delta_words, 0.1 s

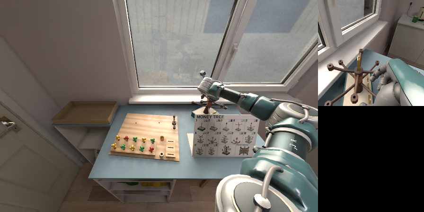R 339 440 615, -5 87 49, 99 -1 13, 31, tips 15 15 124, 15 79 125, 7 44 74, -10 40 65, -22 40 57. Base. Head -30 40. Camera 1615, 0 64 76, 100 0 0

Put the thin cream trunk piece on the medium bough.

R left 36 up 5 near 33 ccw 8t499499500i500500500m500500500r500500500l500500502 B500500500
